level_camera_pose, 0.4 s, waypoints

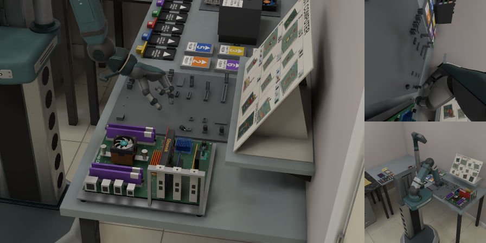R -29 956 1356, 46 67 -58, 78 0 63, 15, tips 15 26 124, 15 68 125, 6 44 74. Base. Camera 1040, 1 60 80, 100 -2 0
R493739589546567442578500563015t500500500i500500500m500500500 B500500500

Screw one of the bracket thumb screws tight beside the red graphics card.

R503751588546568443578500563010t500503500i500497500
